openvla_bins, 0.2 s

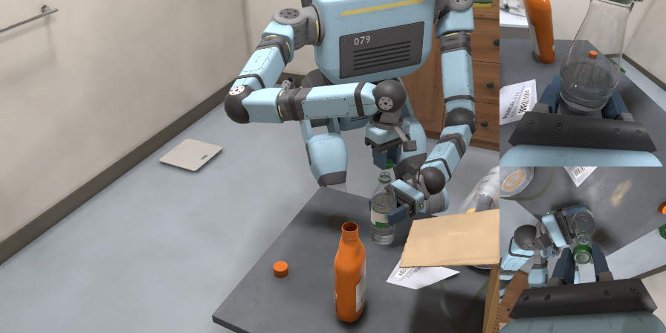R 339 -16 1299, 10 84 54, -89 32 -33, 30. L 353 119 1385, -84 46 -30, -50 -42 76, 62. Camera 979, -11 -84 -54

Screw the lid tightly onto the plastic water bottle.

128 128 128 128 128 128 0 128 128 128 128 128 128 142
